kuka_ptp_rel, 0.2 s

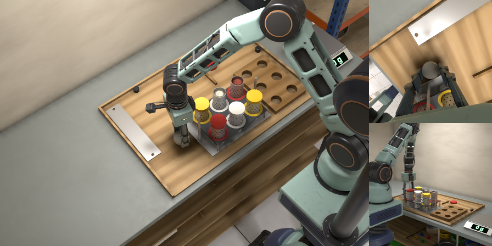R joints -2 43 32 103 -31 44 -23, 472 220 50, 0 0 -100, 96 -28 0, 49. Torso joints 403. Base. Camera -191 656 1286, 46 -32 -83, -62 -78 -5

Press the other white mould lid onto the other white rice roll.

PTP_REL {A1 1.17, A2 -5.03, A3 1.11, A4 -0.48, A5 4.69, A6 4.27, A7 2.94}
GRIP(37.2)
